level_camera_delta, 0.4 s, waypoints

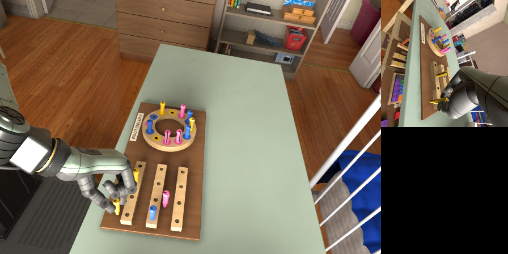R -92 522 283, 31 90 -31, 77 -4 64, 0, tips 19 41 149, 22 68 150, 8 52 88, -13 48 78. Camera 582, 9 70 71, 99 -13 0

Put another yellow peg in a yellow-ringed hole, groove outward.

R500488501501500501501t502511497i502491497m500499494r500500495
